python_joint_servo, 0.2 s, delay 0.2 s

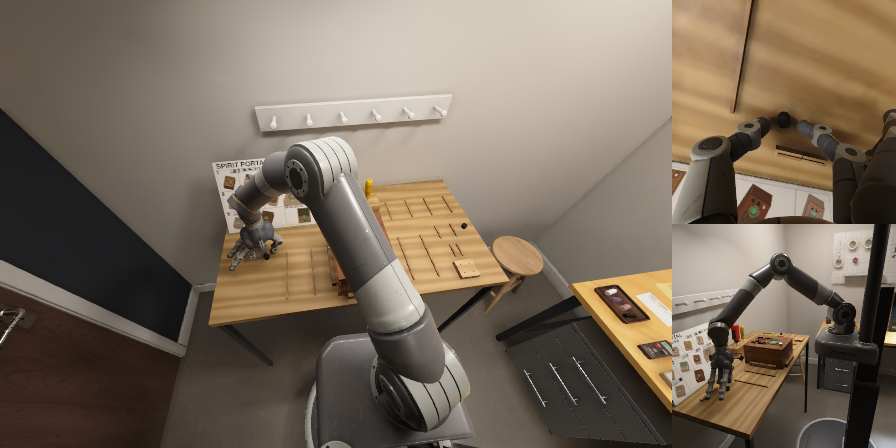R joints -25 49 18 89 -30 51 -72, 540 381 41, -1 3 -100, -31 95 3, 36, tips 0 -31 176, 30 124 157, 0 28 178, -30 123 158. Torso joints 859. Base. Head -5 50. Camera 16 150 823, 63 -6 -77, -9 -100 0
arm.servo_j([-0.439, 0.853, 0.310, 1.560, -0.531, 0.891, -1.262])
arm.gripper.move(0.036)
arm.move_thumb(0.000, -0.031, 0.176)
arm.move_index(0.030, 0.124, 0.157)
arm.move_middle(0.000, 0.028, 0.178)
arm.move_ring(-0.030, 0.123, 0.158)
torso.move(0.859)
base.move(0.000, 0.000, 0.000)
head.move(-0.093, 0.881)

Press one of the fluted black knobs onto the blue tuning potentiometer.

arm.servo_j([-0.444, 0.882, 0.304, 1.555, -0.533, 0.860, -1.247])
arm.move_thumb(0.000, -0.030, 0.176)
arm.move_index(0.030, 0.124, 0.158)
arm.move_ring(-0.030, 0.126, 0.156)
head.move(-0.094, 0.881)
